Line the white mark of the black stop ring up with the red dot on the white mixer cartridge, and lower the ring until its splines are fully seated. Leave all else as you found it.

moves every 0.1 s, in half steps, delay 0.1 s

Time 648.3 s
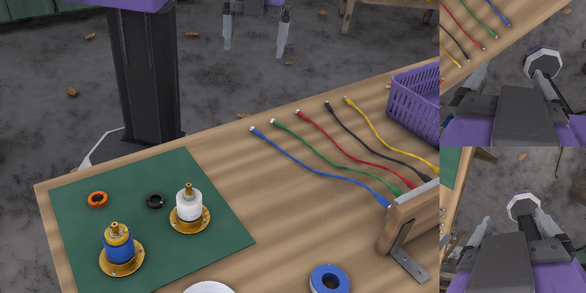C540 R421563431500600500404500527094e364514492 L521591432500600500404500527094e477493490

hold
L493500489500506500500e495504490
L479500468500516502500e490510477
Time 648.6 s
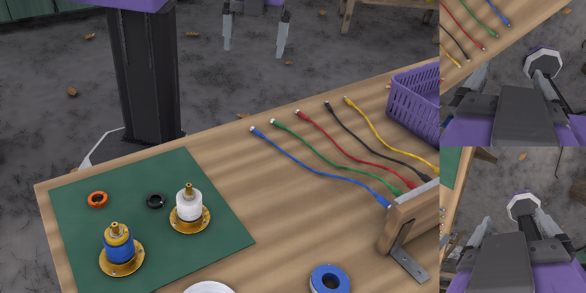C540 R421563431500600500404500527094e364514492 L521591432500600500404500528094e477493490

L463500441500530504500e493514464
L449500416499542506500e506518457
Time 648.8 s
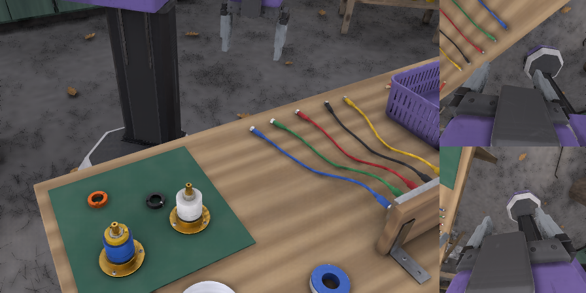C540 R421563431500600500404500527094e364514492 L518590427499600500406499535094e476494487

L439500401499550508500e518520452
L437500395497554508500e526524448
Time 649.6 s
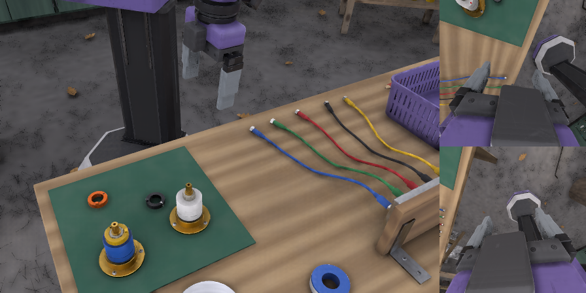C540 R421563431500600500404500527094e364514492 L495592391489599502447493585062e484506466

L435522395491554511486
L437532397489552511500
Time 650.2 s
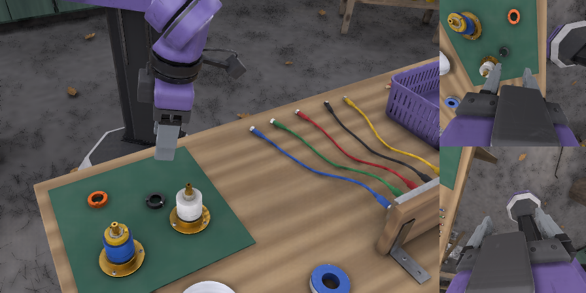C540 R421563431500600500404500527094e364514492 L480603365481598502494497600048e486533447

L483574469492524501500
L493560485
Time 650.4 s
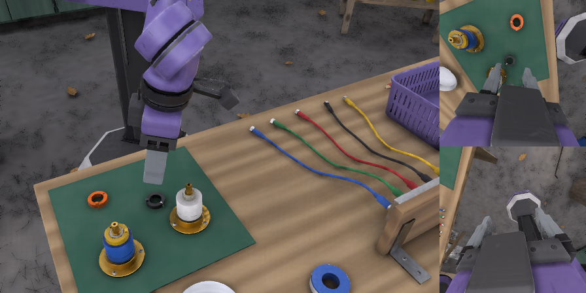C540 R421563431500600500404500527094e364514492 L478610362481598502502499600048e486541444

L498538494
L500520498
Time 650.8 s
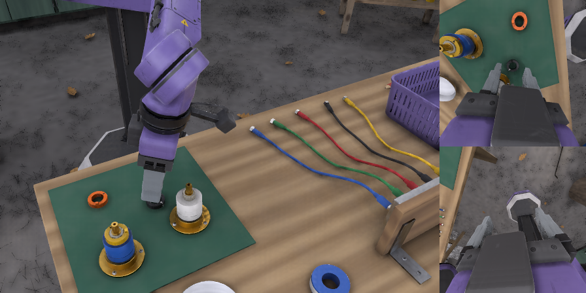C540 R421563431500600500404500527094e364514492 L478615361481598501504500600048e486544443

hold
L500502500
L500512500
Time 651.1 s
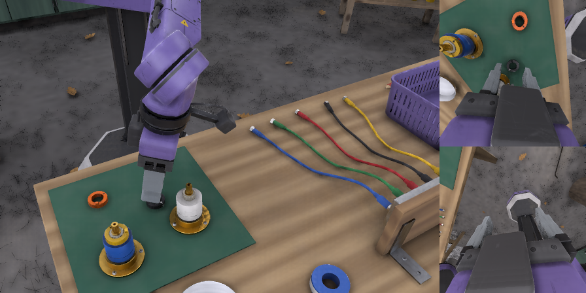C540 R421563431500600500404500527094e364514492 L478615361481598500504500600048e486544443

L500522502
L500532502
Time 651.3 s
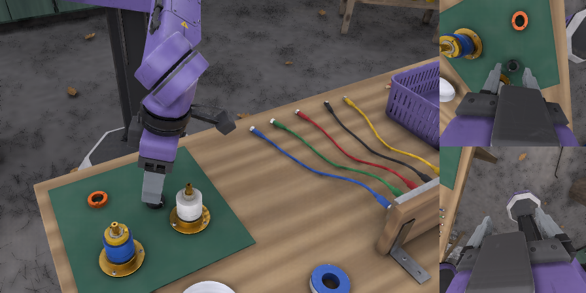C540 R421563431500600500404500527094e364514492 L478617361481598501504500600048e486545443

L500536502
L498534502500500502500
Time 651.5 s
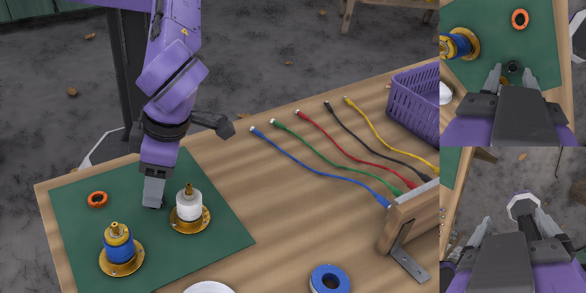C540 R421563431500600500404500527094e364514492 L478620362481598501504500600048e486546443

L498526502
L500516500
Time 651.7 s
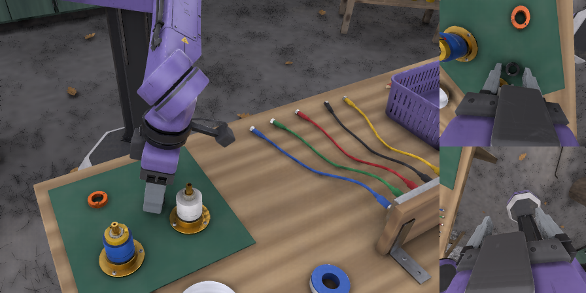C540 R421563431500600500404500527094e364514492 L478623362481598501504500600048e486548442

L500510500500500500500
hold
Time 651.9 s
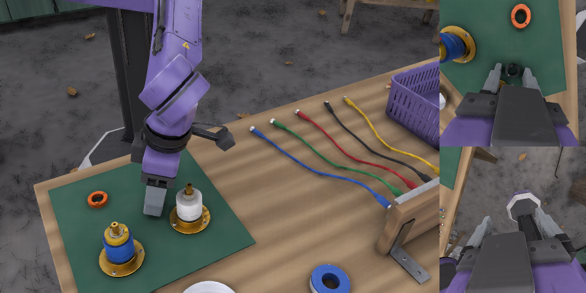C540 R421563431500600500404500527094e364514492 L478624362481598501504500600048e486548442

hold
hold
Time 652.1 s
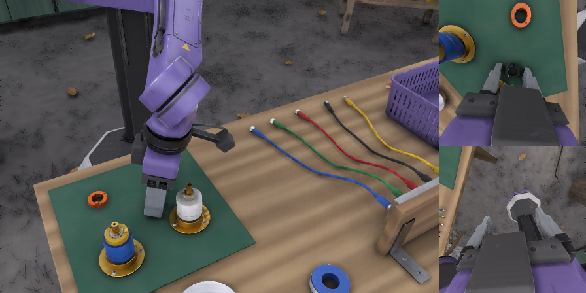C540 R421563431500600500404500527094e364514492 L478624362481598501504500600048e486549442

L500498500500500500460
L500498500500500500460
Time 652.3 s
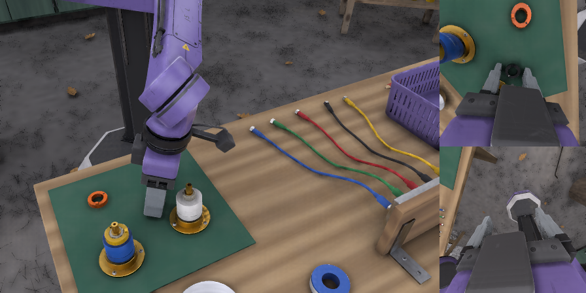C540 R421563431500600500404500527094e364514492 L478624362481598501504500600031e486549442

L500500500500500500469
hold
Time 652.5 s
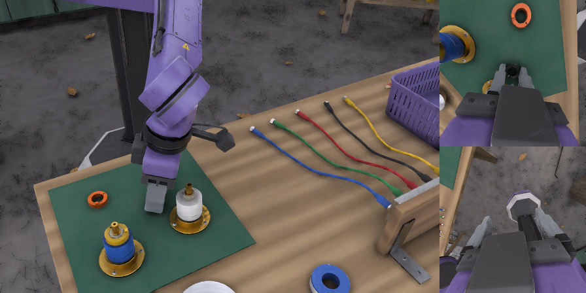C540 R421563431500600500404500527094e364514492 L478624362481598501504500600031e486549442

hold
hold
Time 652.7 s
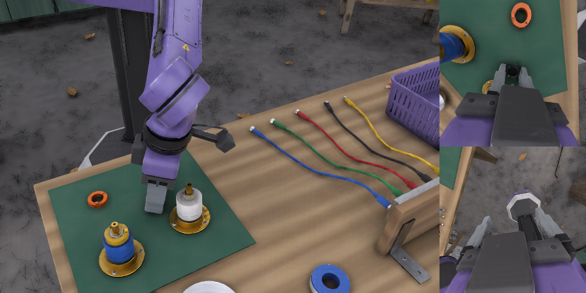C540 R421563431500600500404500527094e364514492 L478624362481598501504500600031e486549442

L500484500502488500500
L500470500506472499500
L500454500510446499500
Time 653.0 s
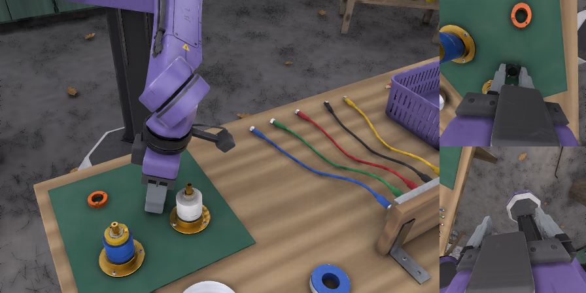C540 R421563431500600500404500527094e364514492 L478623362481598501500499600031e486548443

L500450500516424499500
L500446500518410498500e488478505
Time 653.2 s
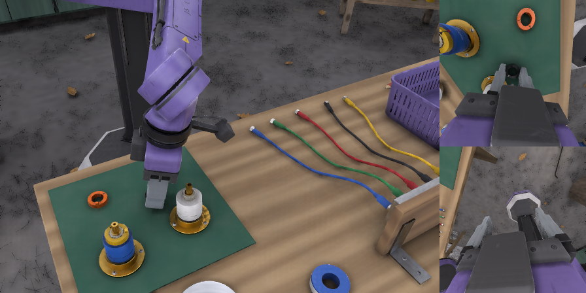C540 R421563431500600500404500527094e364514492 L478619361481598501483496598031e486545443

L498448502520404498500
L500446500518404498500
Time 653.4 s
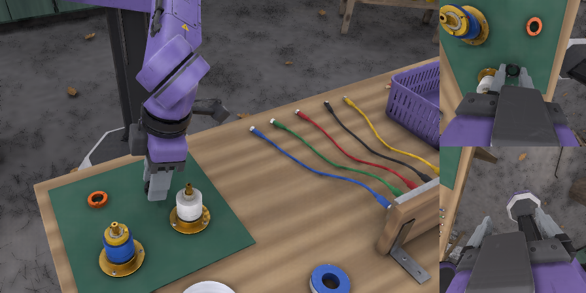C540 R421563431500600500404500527094e364514492 L478614361481598501456491589031e484543443

L500448502518404498500
L506448498516404497500
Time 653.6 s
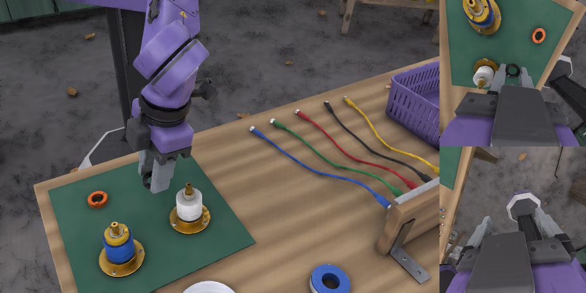C540 R421563431500600500404500527094e364514492 L478610361481598501432487572031e484541444

L514452495513402493500
L527462486507402487500
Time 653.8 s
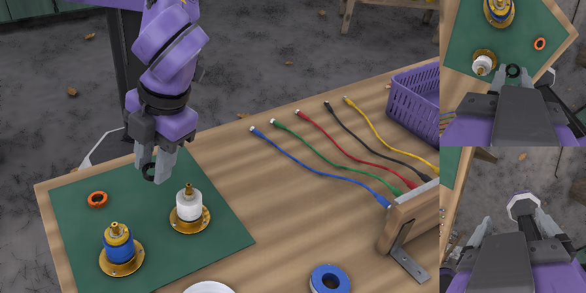C540 R421563431500600500404500527094e364514492 L478605361482598500414484548031e483539445

L538476479500402480500
L550490472492402477500
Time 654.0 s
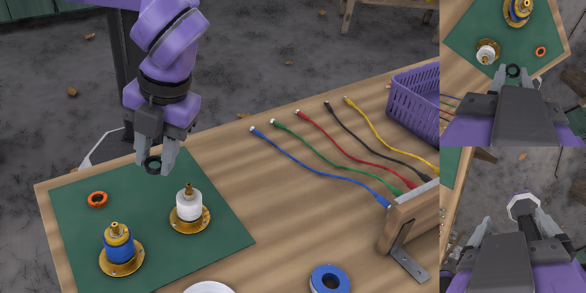C540 R421563431500600500404500527094e364514492 L481602360487599497403487520031e483539445

L552496470488402477500
L548500472484410479500
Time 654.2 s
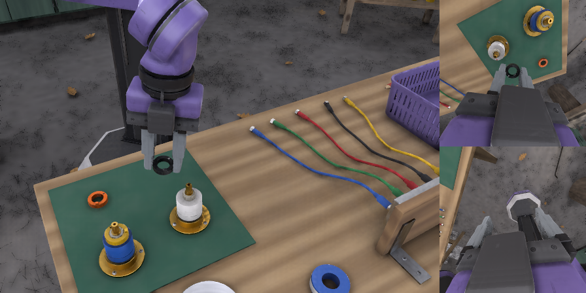C540 R421563431500600500404500527094e364514492 L485601358496600493401495490031e481538445

L542502476485422483500
L529510484487444489500
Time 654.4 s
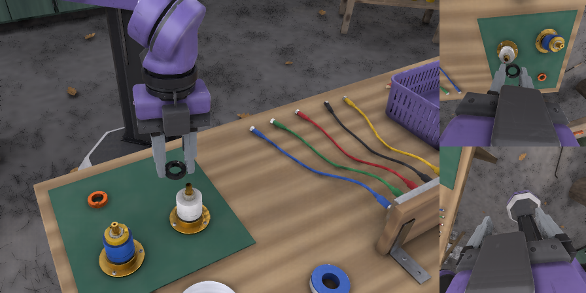C540 R421563431500600500404500527094e364514492 L490601355504599488407500463031e479539445

L517516491490462495500
L508514495494480499500
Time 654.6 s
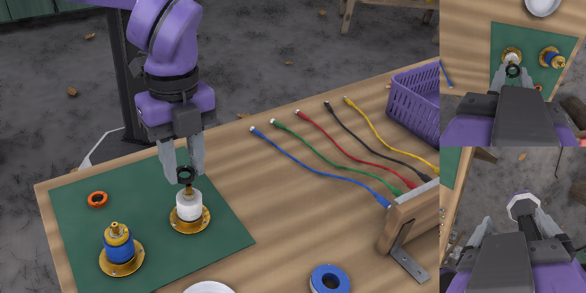C540 R421563431500600500404500527094e364514492 L492602354510598486415501448031e478539445

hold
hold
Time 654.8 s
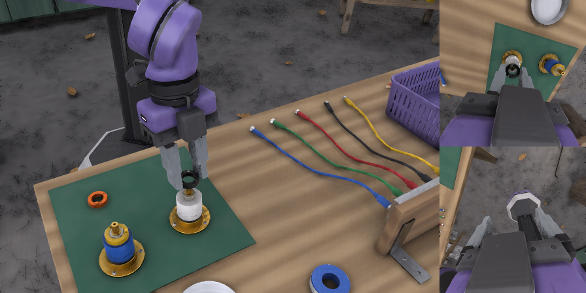C540 R421563431500600500404500527094e364514492 L493604353511598484418500443031e478539445

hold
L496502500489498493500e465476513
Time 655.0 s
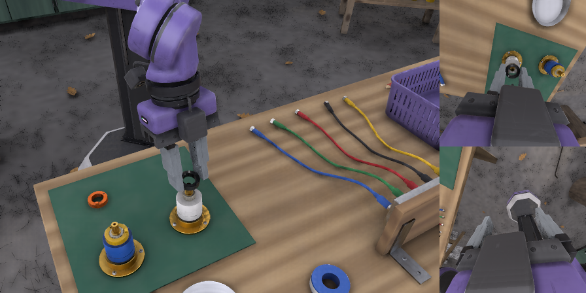C540 R421563431500600500404500527094e364514492 L493604353511598484418500443031e478539445

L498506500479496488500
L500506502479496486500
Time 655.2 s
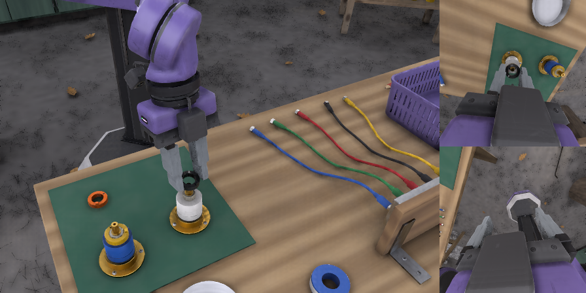C540 R422563431500600500404500527094e364514492 L493604353513597482418500442031e473536446

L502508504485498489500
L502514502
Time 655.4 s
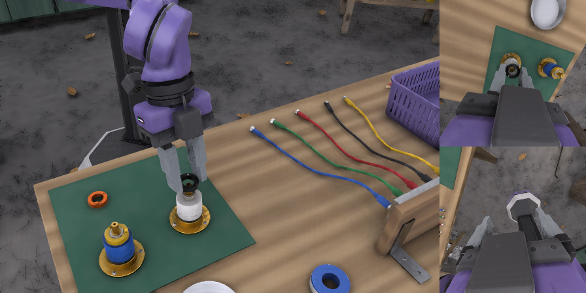C540 R421563431500600500404500527094e364514492 L492605353517595475419499441031e470534448

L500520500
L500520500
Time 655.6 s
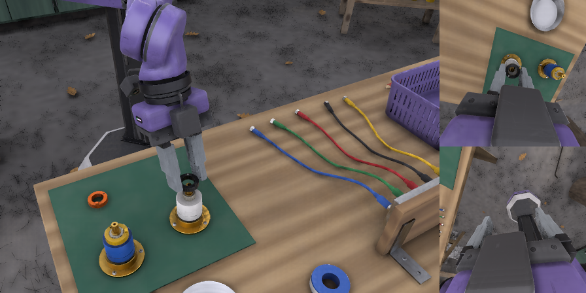C540 R421563431500600500404500527094e364514492 L493606354519595473419500441031e469534448

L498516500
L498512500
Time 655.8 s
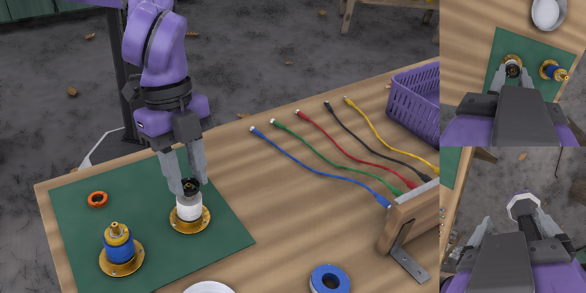C540 R421563431500600500404500527094e364514492 L493608353519595474419500441031e469535448

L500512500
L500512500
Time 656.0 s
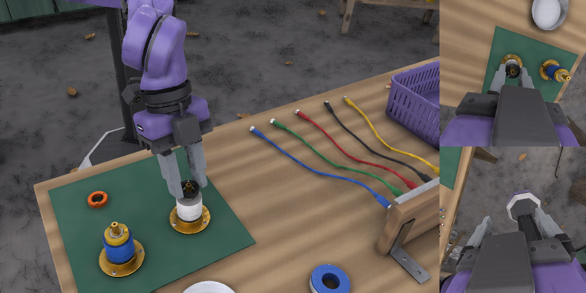C540 R421563431500600500404500527094e364514492 L493609353519595473419500441031e469535448

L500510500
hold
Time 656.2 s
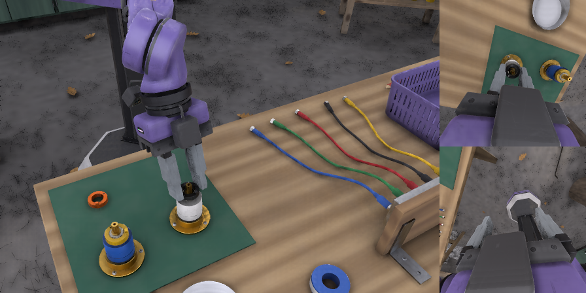C540 R421563431500600500404500527094e364514492 L493610353519595473419500441031e469535448

hold
hold
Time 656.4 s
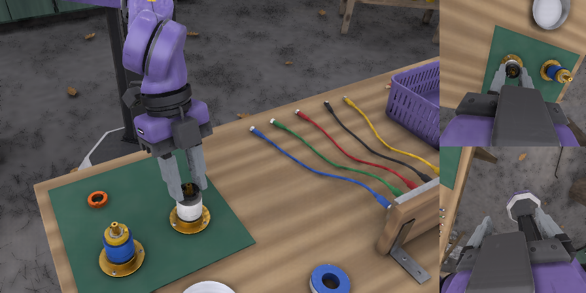C540 R421563431500600500404500527094e364514492 L493610353519594473419500441031e469536448

L498506500506500503500
L498506500511500507500
L498508500515500511500
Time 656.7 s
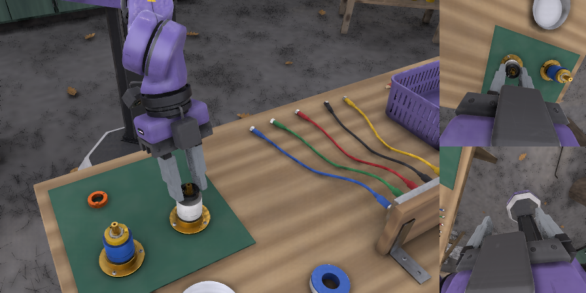C540 R421563431500600500404500527094e364514492 L493610353518595475419500441031e470537447

L498510500515500513500
L500510502513500511500
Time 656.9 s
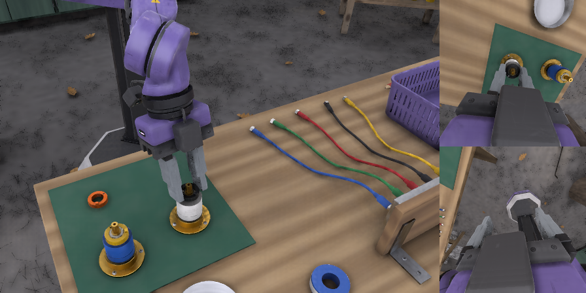C540 R421563431500600500404500527094e364514492 L493610353515597479419500441031e473539446

L500512502509500507500
L500514500506500503500
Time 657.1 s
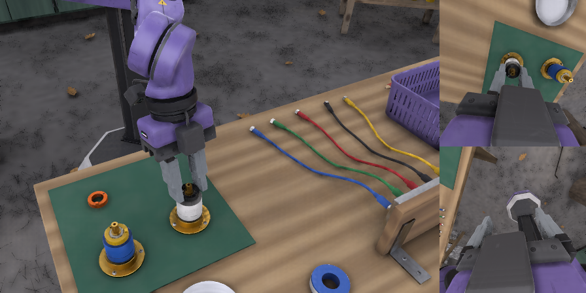C540 R421563431500600500404500527094e364514492 L493610354512598482419500441031e476541445

L500514500
L500516500
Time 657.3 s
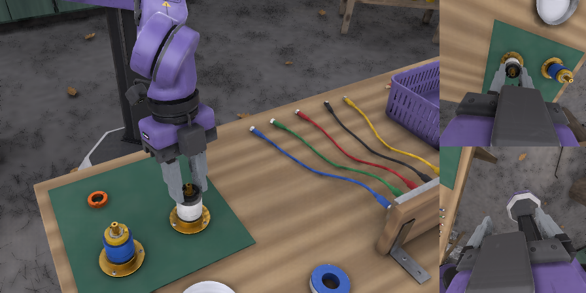C540 R421563432500600500404500527094e364514492 L493611354512598484419500441031e477542444

hold
L500516500502500502500
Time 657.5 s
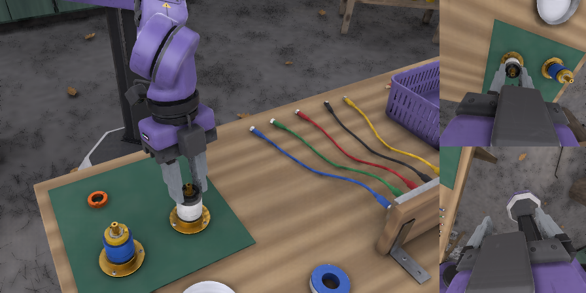C540 R421563432500600500404500527094e364514492 L493611354512598484419500441031e477542444

hold
hold
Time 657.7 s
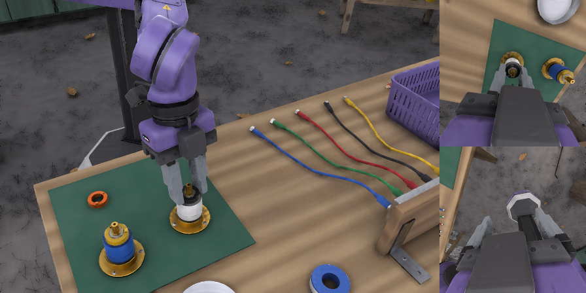C540 R421563431500600500404500527094e364514492 L493612354511598484419500441031e477543444

hold
L500502500
L500498500
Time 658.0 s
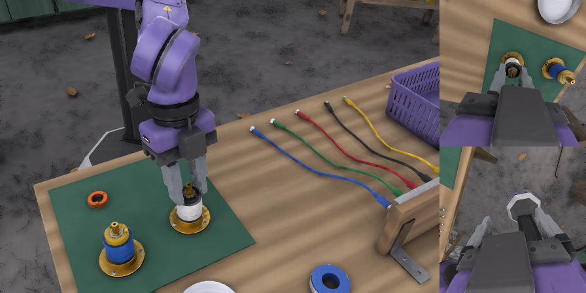C540 R421563431500600500404500527094e364514492 L493612354511598484419500441031e477543444

hold
hold
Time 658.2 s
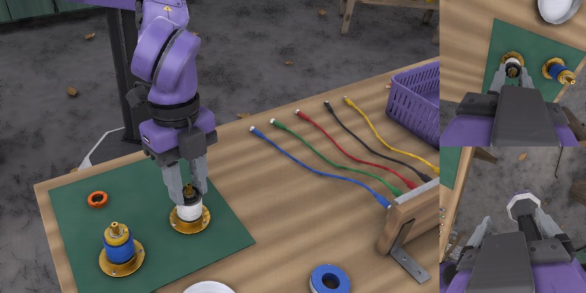C540 R421563431500600500404500527094e364514492 L493612354511598485419500441031e477543444

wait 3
L498496500
hold
hold
L500498500
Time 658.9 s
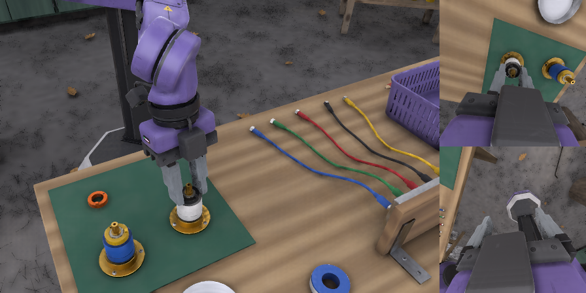C540 R421563431500600500404500527094e364514492 L493612354511598485419500441031e477542444

L500500500500500500517
hold
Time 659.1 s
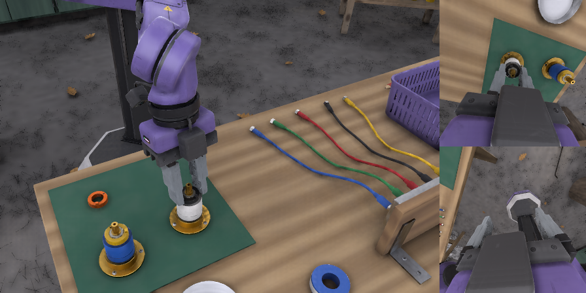C540 R421563431500600500404500527094e364514492 L493611353511598485419500441047e477543444

hold
hold
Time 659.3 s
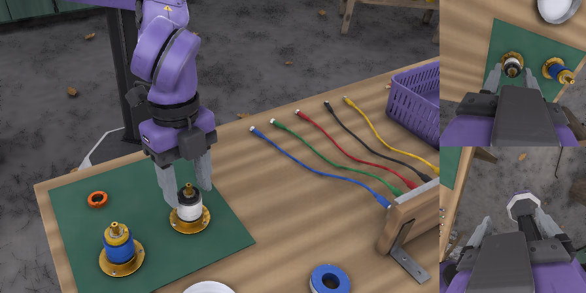C540 R421563431500600500404500527094e364514492 L493612353511598485419500441048e477543444

L500498502
L500482502
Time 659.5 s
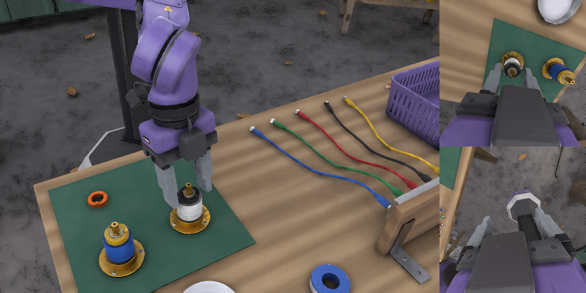C540 R421563431500600500404500527094e364514492 L493612353511598485419500441048e477543444

L498460500
L500432500
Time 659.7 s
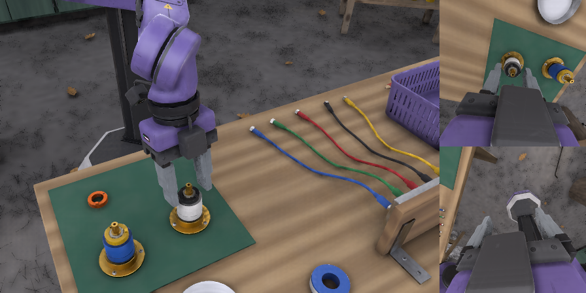C540 R421563431500600500404500527094e364514492 L493609354511598485419500441048e477541444

L500412504
L500404524
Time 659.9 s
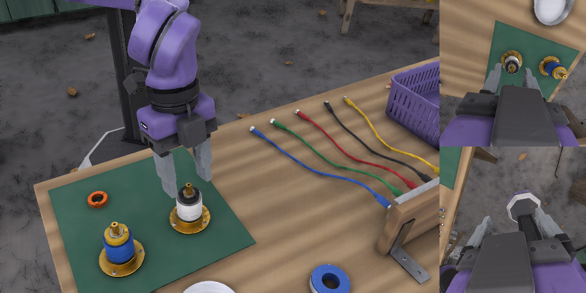C540 R421563431500600500404500527094e364514492 L493602354511598485419500441048e478539445

L498408546
L497424556e462410551
